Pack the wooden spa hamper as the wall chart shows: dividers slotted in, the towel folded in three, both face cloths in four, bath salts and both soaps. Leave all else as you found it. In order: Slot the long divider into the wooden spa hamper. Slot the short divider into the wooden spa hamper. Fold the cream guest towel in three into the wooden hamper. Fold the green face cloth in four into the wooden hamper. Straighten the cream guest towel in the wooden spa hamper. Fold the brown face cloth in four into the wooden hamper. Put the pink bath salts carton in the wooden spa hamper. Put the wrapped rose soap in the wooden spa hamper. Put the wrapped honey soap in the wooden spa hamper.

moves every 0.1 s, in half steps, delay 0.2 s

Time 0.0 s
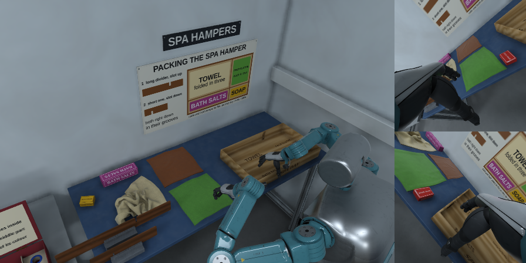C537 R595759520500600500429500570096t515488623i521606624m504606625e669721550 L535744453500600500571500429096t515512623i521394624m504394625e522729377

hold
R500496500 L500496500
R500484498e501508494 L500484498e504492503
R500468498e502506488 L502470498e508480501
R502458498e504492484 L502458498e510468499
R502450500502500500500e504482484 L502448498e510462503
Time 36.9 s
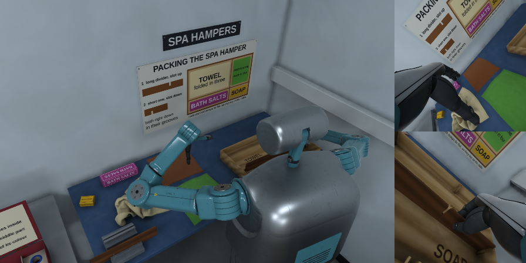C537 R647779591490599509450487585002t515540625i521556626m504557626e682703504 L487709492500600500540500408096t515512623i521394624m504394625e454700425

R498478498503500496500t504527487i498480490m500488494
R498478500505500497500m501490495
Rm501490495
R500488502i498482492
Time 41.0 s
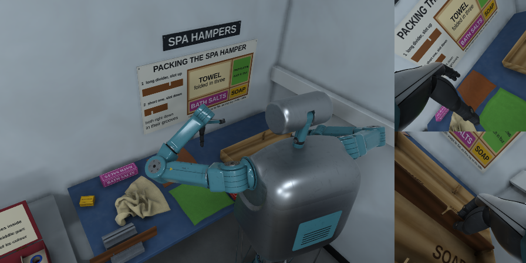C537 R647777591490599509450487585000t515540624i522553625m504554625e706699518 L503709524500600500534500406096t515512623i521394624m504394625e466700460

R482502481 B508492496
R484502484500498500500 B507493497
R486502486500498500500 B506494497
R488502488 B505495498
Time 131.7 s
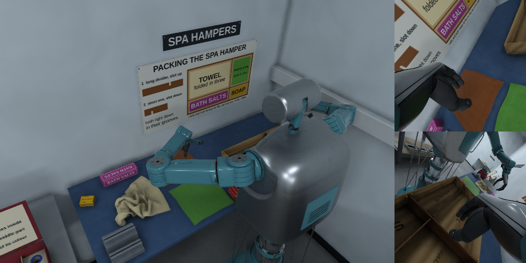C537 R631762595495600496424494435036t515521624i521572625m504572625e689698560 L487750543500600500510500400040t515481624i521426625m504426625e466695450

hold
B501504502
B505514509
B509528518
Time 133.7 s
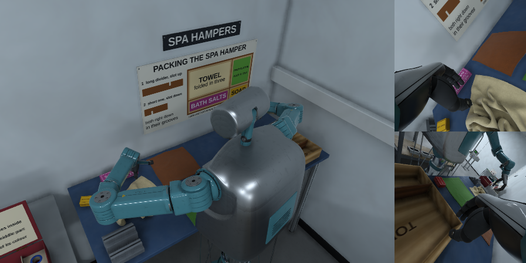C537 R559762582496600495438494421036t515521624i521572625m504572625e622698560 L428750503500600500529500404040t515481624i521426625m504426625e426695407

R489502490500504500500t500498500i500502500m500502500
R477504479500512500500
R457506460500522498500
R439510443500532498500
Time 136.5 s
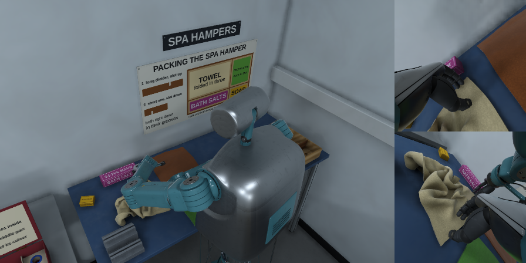C537 R460787491500600500423500564040t515519624i521574625m504574625e541738517 L428790529500600500571500430040t515481624i521426625m504426625e442718442

R495506495e494492497
Re500496500
R500500500
hold
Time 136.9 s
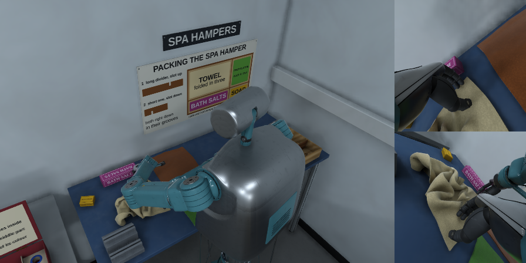C537 R457790488500600500423500563040t515519624i521574625m504574625e537735515 L428789529500600500571500430040t515481624i521426625m504426625e442718442

hold
hold
hold
R502500502
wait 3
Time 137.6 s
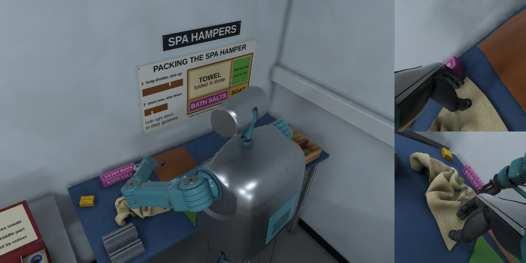C537 R458790488500600500423500563040t515519624i521574625m504574625e537735515 L428790529500600500571500430040t515481624i521426625m504426625e442718442

R500504498 L500504500
R500512498 L500512500
R500518500 L500518500
R500516500 L500516498
R500512500t500505500i500496500m500496500 L500510498
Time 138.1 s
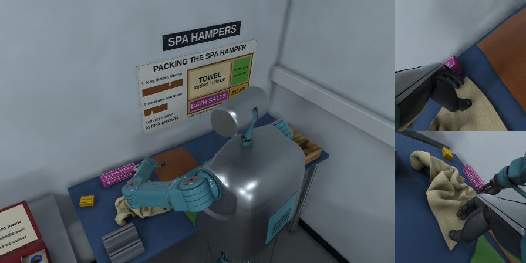C537 R458792488500600500423500563040t515519624i521574625m504574625e537735514 L428791529500600500571500430040t515481624i521426625m504426625e443719443

hold
R502508500 L500508498
Rt500504500i500497500m500497500
R502508502t501505499m500499500
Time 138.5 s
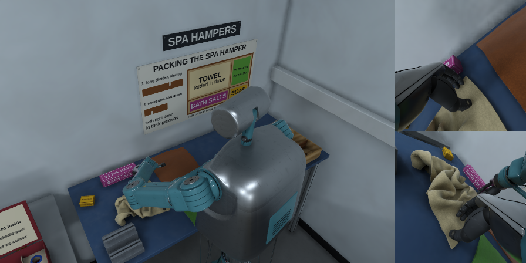C537 R457792488500600500423500563033t515522624i521571625m504570625e537735514 L428791529500600501571501430040t515481624i521426625m504426625e443719442

Rt501511498i500494499m500498500 L500506498
Rt501515496i500491498m500496499
R502506502t501513497i500491498m500495499
R502506502 Lt500499501i500499500
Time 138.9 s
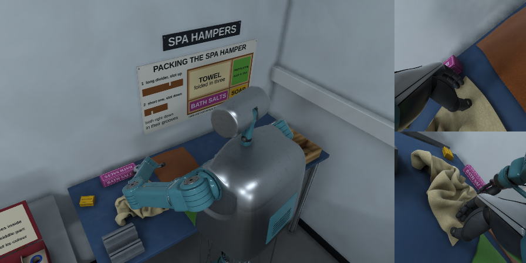C537 R457792488500600500423500563023t516529623i521567625m504568624e537735514 L428791529500600501571501430040t515481624i521426625m504426625e443719442

R499506504t500504499i500496499m500497500
R495506507t500504499i500496499m500497500
R494506511
R494506513t500504500i500497500m500498501 Lt500494499i500505500m500505500
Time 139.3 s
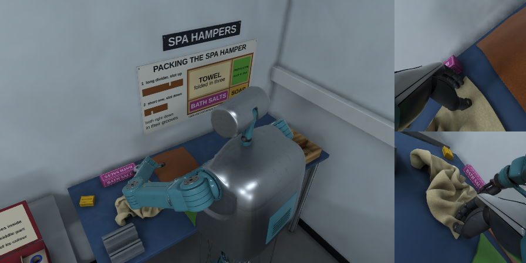C537 R457792489500600500423500563007t516539621i521559623m504562623e537735514 L428791529500600500571500429040t515480625i521426625m504426625e443719442

R492506513i500496500
R492506513t500505499m500499500 Lt500494499i500509500m500509500
R492508515t500507498i500495499m500498500 Lt500496500i500505500m500505500
R492508515 Lt500497500i500505500m500505500
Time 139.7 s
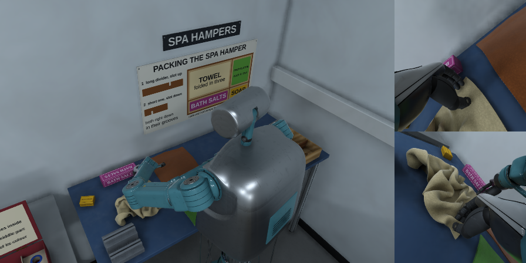C537 R455792491500600500423500563005t517538622i521558624m504560623e537735514 L428791529500600500571500429030t515476624i521431625m504431625e443719442

R494506515m500498500 Lt500497500i500505500m500505500
R496506514t500508498i500495498m500498500 Lt500496500i500505500
R497508510 Lt500496500i500505500m500505500
Rm500498500 L500508498t500495500i500505500m500505500
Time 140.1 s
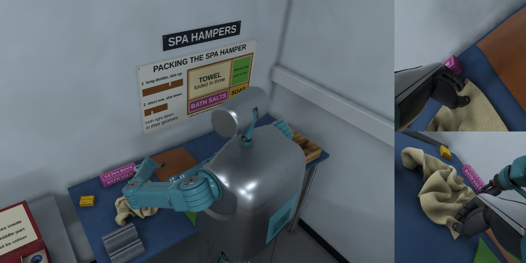C537 R454792493500600500423500563005t517539622i521558624m504559624e536734515 L428791529500600500571500429020t515473624i521437625m504438625e443719442

Rt500508497i499494498 Lt500495500i500505500m500505500
R501506504m500498499 Lt500495500i500505500m500505500
Lt500495500i500506500m500505500
Ri500493498 Lt500494500i500506500m500505500
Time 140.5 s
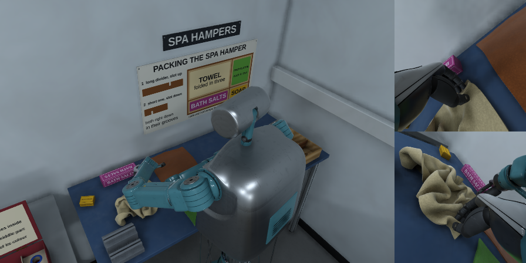C537 R454792493500600500423500563004t517539622i521558624m504558624e536734515 L428791529500600501571500430011t515469625i521443626m504443625e443719442

Lt500493500i500506500m500506500
Rm500498500 Lt500497499i500507499m500506499
Lt500493498i500504499m500503499
L500504500500500500500t500494498i500501499m500500499
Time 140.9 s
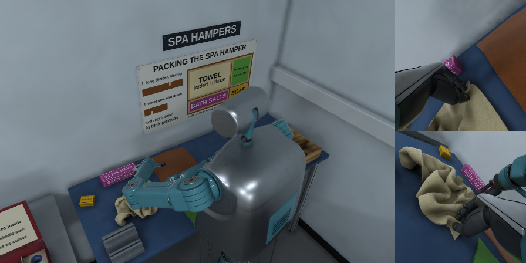C537 R454792493500600500423500563004t517539622i521558624m504558624e536734515 L428791530500600501571500429006t515468626i521448626m504446627e443719442

Rt500509497m500497499 L500506498t500500499i500489502m500492500
L500508498498500500500t500509499i500482501m500482500
L500508498t500512499i500477500m501485500
Lt500513499i500479497m501485499
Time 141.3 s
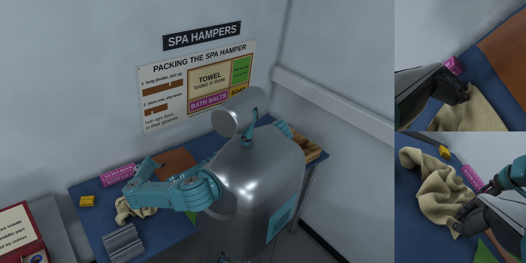C537 R454792493500600500423500563004t517539622i521558624m504558624e536734515 L428791529500600500571500429013t515470625i521444627m504440626e443719442

Lt500510499i500483497m500488499
Li500488498m500490500
Lt500504500m500493500
Lt500500501i500495500m500495500
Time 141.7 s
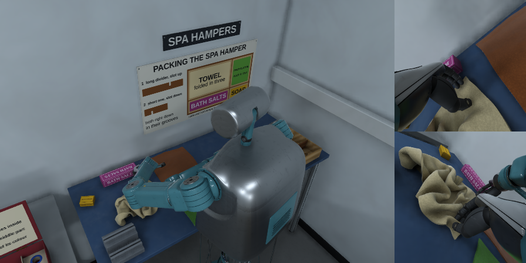C537 R454792493500600500423500563004t517539622i521557624m504558624e536734515 L428792529500600500571500429045t515482624i521422624m504424624e443719443

Lt500492500i500504502m500501501
L500502500t501485498i500509501m500504500
Lt501483497i500512500m500506500
L500500498i500509499m500505499
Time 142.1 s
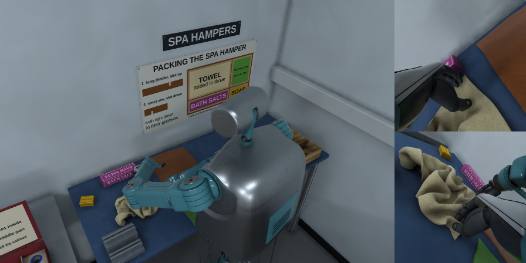C537 R454792493500600500423500563004t517539622i521557624m504558624e536734515 L428791529500600500571500429038t515476623i521423625m504423625e443719443

L500498498t500496500m500504500
L498496498t500501501i500501500
L498494500t499515503i500496502m500498502
L500494498t499515502i500495501m500497501
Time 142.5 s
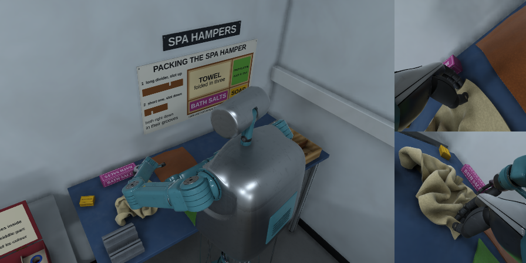C537 R454792493500600500423500563004t517538622i521557624m504558624e536734515 L428791529500600500571500429021t516466622i521431624m504429624e443719442

L500494498
L498494498i500498500
L498494498
hold
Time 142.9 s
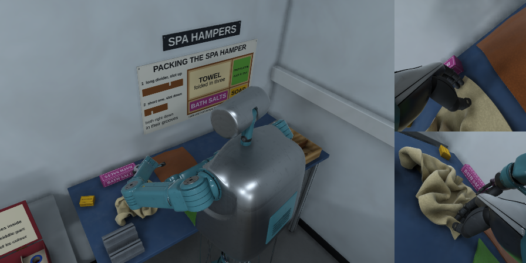C537 R454792493500600500423500563004t517538622i521557624m504558624e536734515 L428790529500600500571500429039t515480624i521426625m504426625e442718441

hold
hold
L500506500
L500514500
L500520500
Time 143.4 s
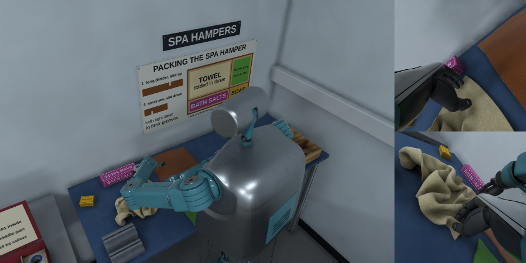C537 R454792493500600500423500563004t517538622i521557624m504558624e536734515 L428790528500600500571500429040t515481624i521426625m504426625e442718441

L500518500
L500512500t500495500i500505500m500504500
Ri499493498
L500510498i500505500m500504500
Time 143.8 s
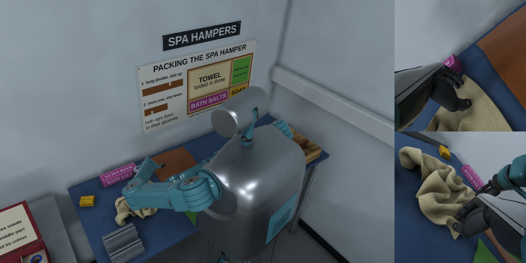C537 R454792493500600500423500563004t517538622i521557624m504558624e536734515 L428792528500600500571500429039t515481624i521427625m504427625e443719442

L500508498t501498500i500501500m500500501
Rt500510497 Lt501492499i500505499m500502500
L500508498t502486497i500508498m500504499
Lt502485497i500510498m500505499
Lt501489497i500508498m500504499
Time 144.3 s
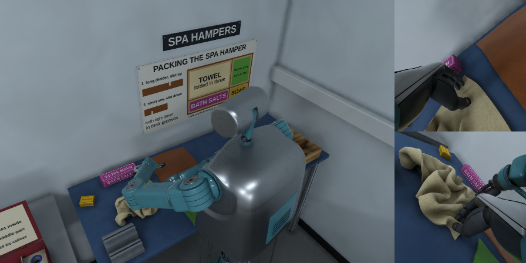C537 R454792493500600500423500563004t517538622i521557624m504558624e536734515 L428792529500600500571500429027t515474624i521432625m504431625e443719442

Rm500497499 Lt500493498i500506499m500503500
Lt500495499i500504499m500503500
L500506498t500496499i500504499m500503500
Ri500492497 Lt500496499m500503500
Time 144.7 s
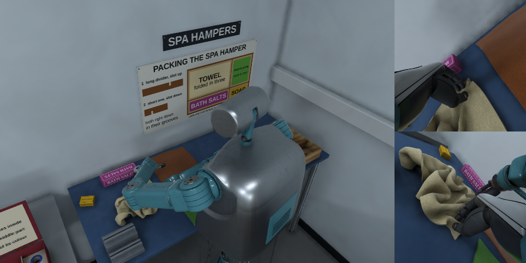C537 R454792493500600500423500563004t517538623i520557624m504558624e536734515 L428792529500600500571500429008t516462621i521441623m504436624e443719442

L500508498t500495499i500504500m500503500
hold
Lt500495499i500504499m500502500
Lt500493498i500505499m500503500
hold
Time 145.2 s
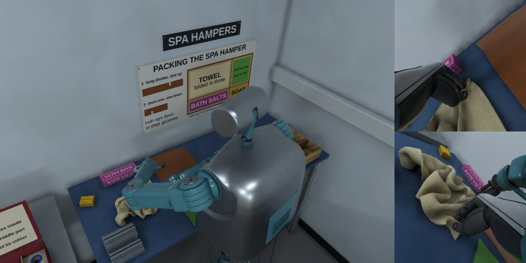C537 R454792493500600500423500563004t517538623i521557624m504558624e536734515 L428792529500600500571500429003t517460622i521443623m504441623e443720442

hold
Lt500492498i499506498m500502500
L500508498
hold
Lt500492497i500507498m500502499
hold
R502504502 L500506498
R502498502 L498498498t500491497m500502500
R500486502502498498500e492486515 L498486498500498498500
R500468502e486476524 L497466495
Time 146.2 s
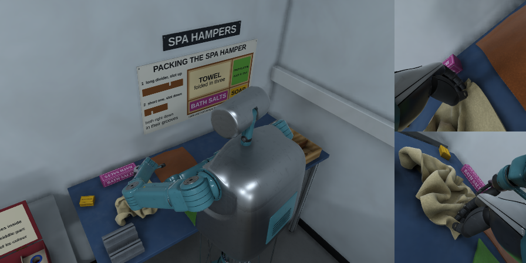C537 R454792493500600500423500563004t517538623i521557624m504558624e536734515 L428792528500600500571500429002t516460622i521444624m504443623e443719441

R502446502504492499500e488474529 L491446493505498497500i500508498m500502500
R503428505507484497500 L486428488509494495500
R507416511511476495500 L479416477511488493500t501491497
R508404515513466494500e488448557 L470402469515482492500t501490497i499508497m500502499
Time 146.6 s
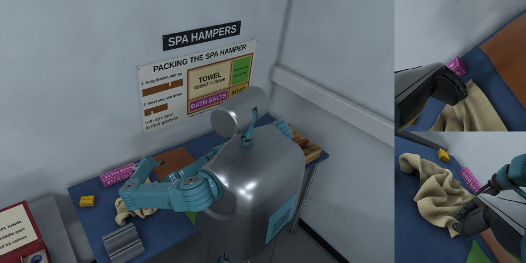C537 R454783494501600502420499560004t517538623i521557624m504557624e534729521 L427783527502600502572500431000t516460622i521444625m504445624e438715437

R509394520517456494500e484426570 L465394461519478493500
R509388523521450495500e490420569 L466390457521474493500t501489496m500502499
R510388528523448495500e499424564 L470388453525474493500
R509386534524446499500t499511496e505424561 L476386452529476496500i499509497
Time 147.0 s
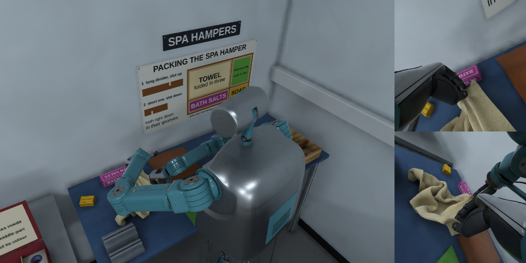C537 R456762498502599514407496536004t518538623i521557624m504557624e532716535 L421762521505599516581505442000t516459623i521444625m504445624e431708424

R509384540528446502500e515422563 L485386451531480498500
R508382544530446504500e524420560 L492386454532482502500
R509386548529448508500e534422559 L504386460534482505500m500503499
R515390555527452510500t498510497e548438559 L516390470531484508500
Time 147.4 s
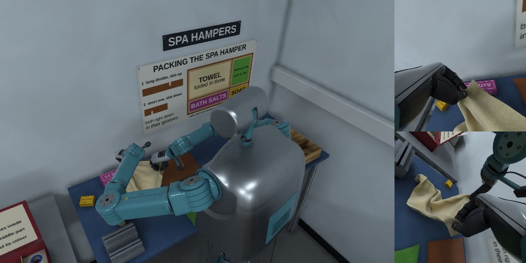C537 R458737506492594533400493496004t519539623i521558625m504557624e535699548 L416737511504593537590513458000t515459623i521444625m504445624e428702408

R522392562522454513500e563454557 L531394480529486512500
R525394566520456515500m500497499e578456560 L544396492526488514500
R529398569520458517500 L552400501524488516500
R533402569518462517500 L557402508522490517500e493482551
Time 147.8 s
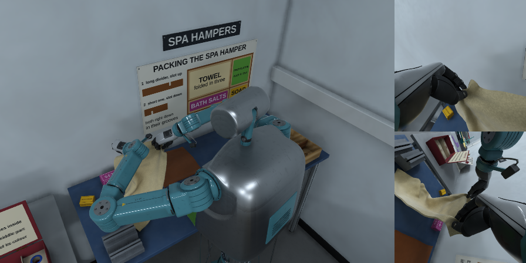C537 R461713518471585543409489460003t519540623i521558625m504557624e548688560 L420713506492581557592528473000t515459623i521444625m504446624e427698403

R537408570516466516500m500496499 L563408515520492517500e493480566
R543416569514470514500 L565416523516494516500e496478582
R549424570510478514500i500490497 L570424534514498516500e503476595
R555432568508484513500t498510496 L573432543510502514500e510474600
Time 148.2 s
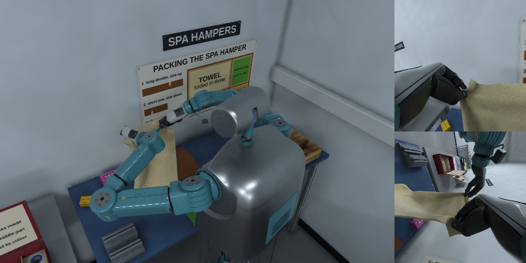C537 R467692533449575542425486435003t519540623i521558625m504557625e568680568 L432692508479569569590542485000t515459622i521444625m504446624e426694416

R557436567506486513500 L574438547508504513500e520468602
R559440565507488511500 L576440549508504513500e524464598
R561442565507490511500i499490496 L576440549508504513500e533458596
R561440567504490513500 L576440551508504515500e538454588
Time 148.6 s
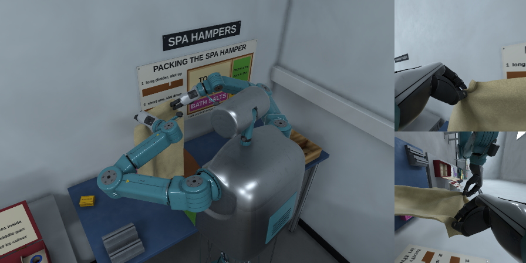C537 R479677547437567539436483425003t520540623i521558625m504557625e586678571 L448677517473561574585552488000t515459622i521444625m504446624e430687438

R558442565505490511500 L572442549508504513500e540452576
R551450556505490509500 L565450541507504511500
R539460542505492509500 L550460531505504509500
R524474530503494507500 L531472521505504507500
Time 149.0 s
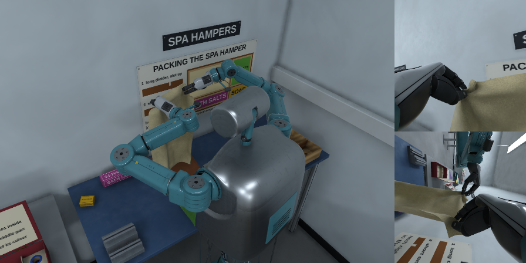C537 R492665560429559537443481420003t520540623i521558625m504557625e598678570 L463665527469554578579561489000t516459622i521444625m504446624e439677455

R514486516 L517486510
R505494507 L507494505
hold
hold
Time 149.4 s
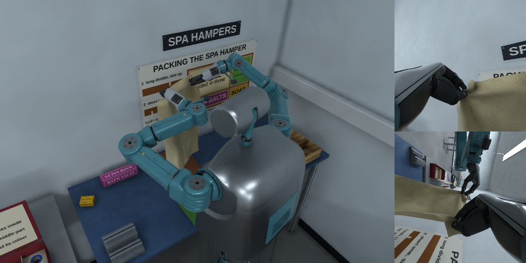C537 R496659565425556535447480418002t520540623i521558625m504557625e600678569 L470660531469551580576564489000t516459622i521444625m504446624e442675459

hold
hold
hold
hold
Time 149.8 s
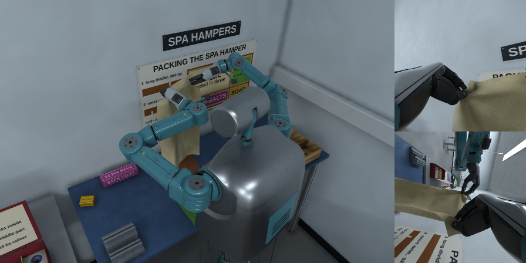C537 R496659566425556535447480418002t520540623i521558625m504557625e600678570 L470659531469551581576564489000t516459622i521444625m504446624e442675459

R498500500
hold
hold
hold
